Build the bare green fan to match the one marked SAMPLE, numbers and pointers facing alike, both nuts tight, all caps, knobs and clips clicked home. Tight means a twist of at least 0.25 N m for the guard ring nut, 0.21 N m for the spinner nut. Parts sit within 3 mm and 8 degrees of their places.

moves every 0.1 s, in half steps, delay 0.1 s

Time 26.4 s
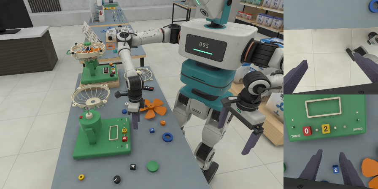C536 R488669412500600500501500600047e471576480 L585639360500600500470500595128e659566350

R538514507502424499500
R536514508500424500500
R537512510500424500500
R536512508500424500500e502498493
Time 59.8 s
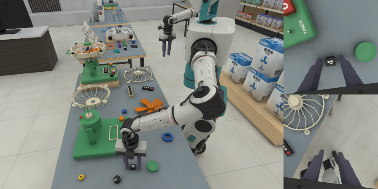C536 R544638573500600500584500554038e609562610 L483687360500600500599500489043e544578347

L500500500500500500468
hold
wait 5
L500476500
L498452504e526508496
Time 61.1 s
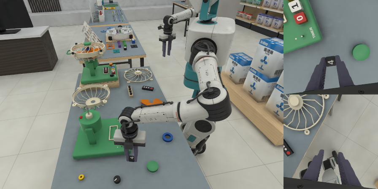C536 R544638573500600500584500554038e609562610 L481672367499600499600501492025e548578346

L474468603502490499500
L473488609502490499500
L474496610500488500500
L474498613500488500500
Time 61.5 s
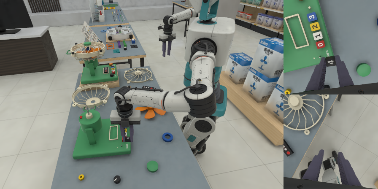C536 R544638573500600500584500554038e609562610 L475666390500600499600500500025e532577350

L474498610501490502500
L475500608503490500500
L476504596503492500500
L481512579500494500500e434494548
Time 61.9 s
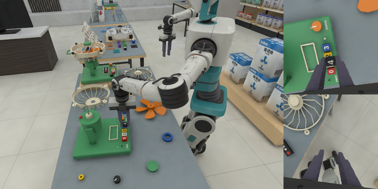C536 R544638573500600500584500554038e609562610 L470665414500600499600500508025e514576360

L489522545e458494531
L495526514
L499518498
hold
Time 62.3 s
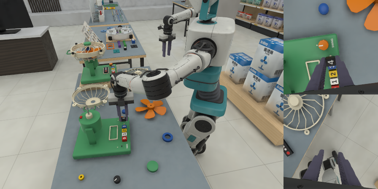C536 R544638573500600500584500554038e609562610 L468669422500600499600500510025e508575365

hold
hold
L501516502
L501530502503500500500
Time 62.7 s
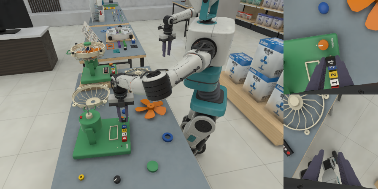C536 R544638573500600500584500554038e609562610 L468672422500600499600500510025e508576365

L500532500
L499524498
L500518500
L500516500
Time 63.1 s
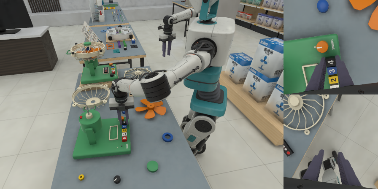C536 R544638573500600500584500554038e609562610 L468677422500600500600500510025e507577366

L500516500
L500518500
hold
L502518499
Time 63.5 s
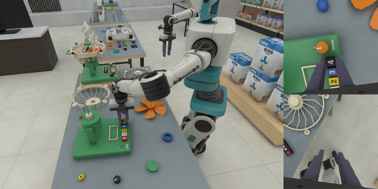C536 R544638573500600500584500554038e609562610 L468678422500600500600500510025e506578367

hold
hold
L500506500
L500496500
L501494502
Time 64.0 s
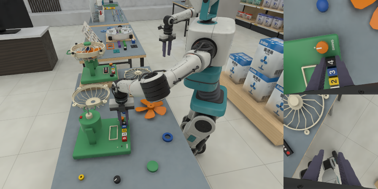C536 R544638573500600500584500554038e609563610 L468678422500600500600500509025e507578367

hold
hold
L500496500
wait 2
L500498500500498500510
L500498500500498500509
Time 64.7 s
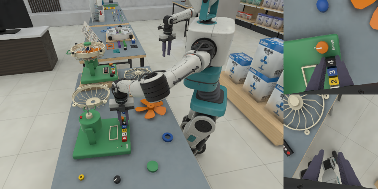C536 R544638573500600500584500554038e609562610 L468678422500600500600500510025e507578367

hold
hold
hold
hold
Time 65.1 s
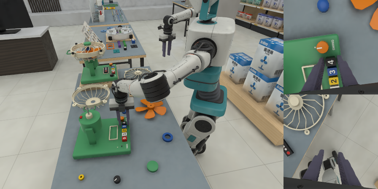C536 R544638573500600500584500554038e609562610 L468678422500600500599500510034e507578367

L503488500
L502468499
L500454483
L496450451500498500500
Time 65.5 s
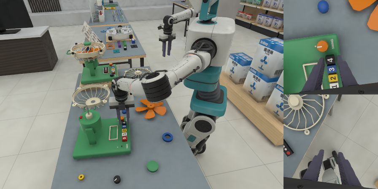C536 R544638573500600500584500554038e609562610 L468672420500600500599500510034e509576364

L498462420500496500516
L497482398500494500500
L496496386499494498500
L497500384499494498500
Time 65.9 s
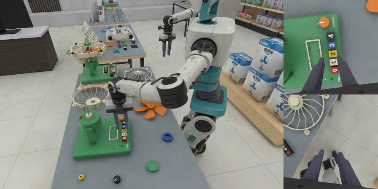C536 R544638573500600500584500554038e609562610 L467666403500600500599500514040e520576356

L497502384500492500500
L497502384500492500500
L495506385500494500500e539506486
L495516385497494500500e529508492
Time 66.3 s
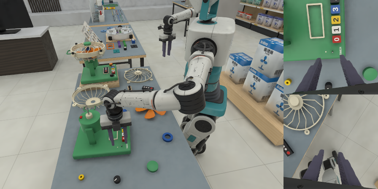C536 R544638573500600500584500554038e609563610 L466667374500600501598500519050e534577350

L496526389497492500500e516508498
L497532391498492501500
L498534405498494501500
L498532430
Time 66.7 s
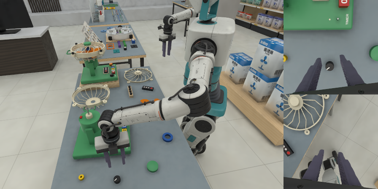C536 R544638573500600500584500554038e609562610 L465674350500600501597499525050e535578349

L497524458498498501500
hold
L499502496
hold
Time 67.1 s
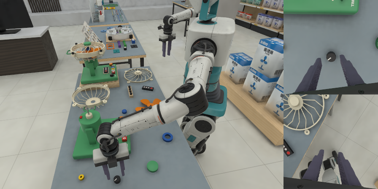C536 R544638573500600500584500554038e609563610 L465677345500600500597500525050e533578350

L500500500
L501510502
L503530500500498500500
L503544500
L502546499500498500500
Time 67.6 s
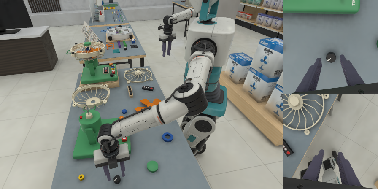C536 R544638573500600500584500554038e609562610 L465681345500600500596500526050e530578351

L500534500
L500516500
hold
L502500499
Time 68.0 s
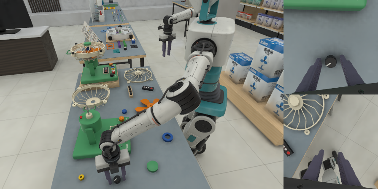C536 R544638573500600500584500554038e609562610 L465687345500600500596500527050e528578352

L502500499500500500460
L500500500500500500460
L500500500500500500460
hold
L500500500500500500460
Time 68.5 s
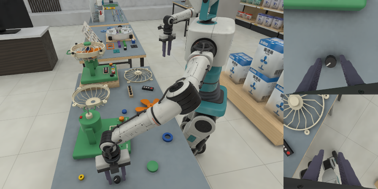C536 R544638573500600500584500554038e609562610 L465687345500600500596500527030e528578352

hold
hold
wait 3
L500476500
L499452506500502500500
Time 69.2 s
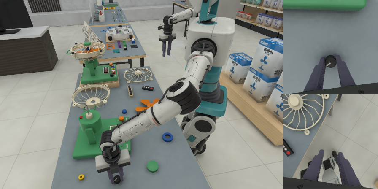C536 R544638573500600500584500554038e609562610 L466686345500600500596500527029e528578352

L502442530500512500500
L504442559500524500500
L505446581499542498500
L505456595500558497500
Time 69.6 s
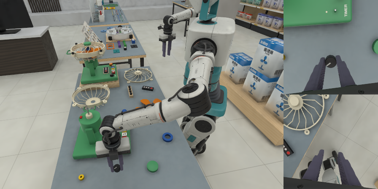C536 R544638573500600500584500554038e609562610 L466674354499600500599501514029e535577349

L504462601502562499500
L506468600502560499500
L507484591502548499500
L505502575502532499500
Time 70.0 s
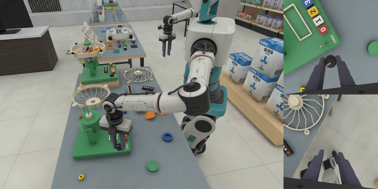C536 R544638573500600500584500554038e609562610 L467666375500600499595500469029e535577349

L502516543502516499500
L501524514
L500518503
L500508500
